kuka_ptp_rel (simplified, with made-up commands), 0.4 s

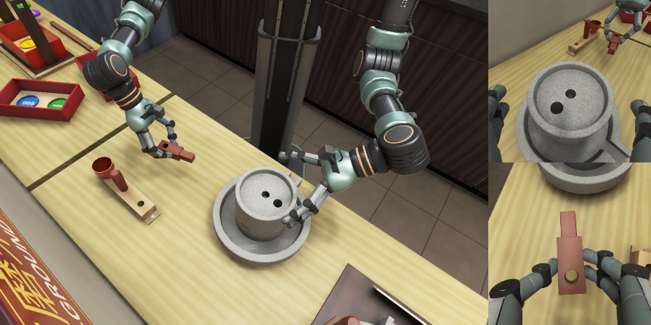R joints -8 33 105 60 -83 21, 408 -272 887, 12 48 -87, 97 -23 0, 24, tips 0 -19 145, 12 22 147, -12 22 147. L joints 13 -2 91 51 -91 16, 518 39 965, 13 -80 -59, -99 -16 -1, 126, tips 0 83 141, 12 -82 142, -12 -82 142. Torso joints 811. Base. Camera 849 -16 1491, -58 -7 -81, -17 99 4

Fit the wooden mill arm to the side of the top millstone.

R: PTP_REL {A1 -0.32, A2 -0.58, A3 1.36, A4 -1.07, A5 -0.48, A6 0.89}
R: GRIP(8.7)
L: PTP_REL {A1 -0.40, A2 1.05, A3 0.48, A4 1.39, A5 0.10, A6 0.03}
SET_base({forward -11.4, left 42.6, turn_left -0.09})
